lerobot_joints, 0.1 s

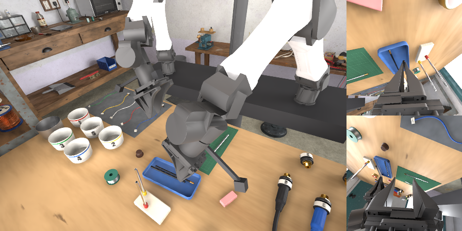R joints 23 11 113 30 65 -70, 414 -112 104, 20 55 -81, -96 -6 -28, 45. L joints 21 42 80 31 67 -65, 547 80 51, 26 -51 -82, 96 5 27, 5. Camera 763 246 474, -62 -48 -62, -55 83 -10
{"right_j1.pos": 22.9, "right_j2.pos": 10.7, "right_j3.pos": 113.5, "right_j4.pos": 29.8, "right_j5.pos": 64.6, "right_j6.pos": -69.6, "right_grip.pos": 60, "left_j1.pos": 21.2, "left_j2.pos": 42.0, "left_j3.pos": 79.7, "left_j4.pos": 30.8, "left_j5.pos": 67.4, "left_j6.pos": -64.8, "left_grip.pos": 7}

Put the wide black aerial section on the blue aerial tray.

{"right_j1.pos": 22.9, "right_j2.pos": 10.7, "right_j3.pos": 113.5, "right_j4.pos": 29.8, "right_j5.pos": 64.6, "right_j6.pos": -69.6, "right_grip.pos": 60, "left_j1.pos": 21.2, "left_j2.pos": 42.2, "left_j3.pos": 79.9, "left_j4.pos": 30.5, "left_j5.pos": 67.4, "left_j6.pos": -64.9, "left_grip.pos": 0}
